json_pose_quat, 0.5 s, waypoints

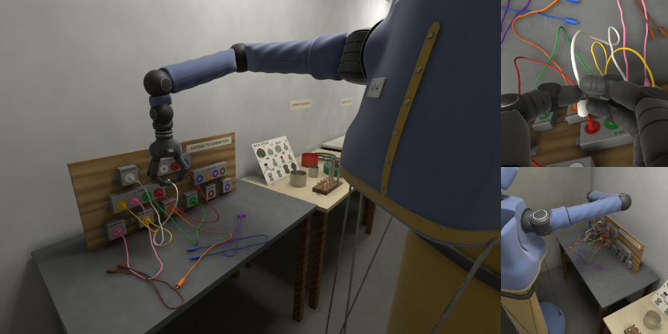R 691 -439 259, 1 -4 -100, 94 34 0, 0, tips 0 -15 159, 15 4 160, -15 13 161. Base. Camera 501 461 610, -13 -94 -31, -99 13 0
{"arm": {"position": [0.691, -0.439, 0.259], "rotation": [0.015, 0.576, 0.817, -0.012], "gripper": 0.000, "thumb": [0.000, -0.015, 0.159], "index": [0.015, 0.004, 0.160], "middle": [-0.015, 0.013, 0.161]}, "base": [0.000, 0.000, 0.000]}

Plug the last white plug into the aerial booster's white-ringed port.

{"arm": {"position": [0.797, -0.443, 0.274], "rotation": [0.017, 0.480, 0.877, -0.008], "thumb": [0.000, -0.001, 0.151], "index": [0.015, -0.005, 0.154], "middle": [-0.015, 0.001, 0.155]}}
